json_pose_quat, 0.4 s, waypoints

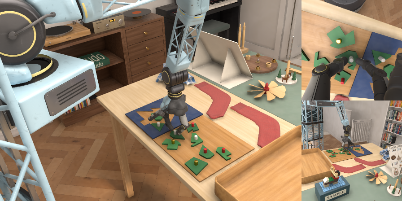R 636 -17 45, 1 6 -100, 15 99 6, 21, tips 0 -23 176, 30 125 157, 0 21 178, -30 125 157. Camera -253 -632 861, 66 55 -52, 59 -80 -9
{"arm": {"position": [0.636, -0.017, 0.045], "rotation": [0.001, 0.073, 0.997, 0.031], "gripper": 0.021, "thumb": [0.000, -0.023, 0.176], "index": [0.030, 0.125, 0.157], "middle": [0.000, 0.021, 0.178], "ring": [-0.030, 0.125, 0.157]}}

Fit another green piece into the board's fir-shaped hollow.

{"arm": {"position": [0.635, -0.017, 0.043], "rotation": [0.003, 0.074, 0.997, 0.032], "gripper": 0.007, "thumb": [0.000, -0.016, 0.176], "middle": [0.000, 0.013, 0.178]}}
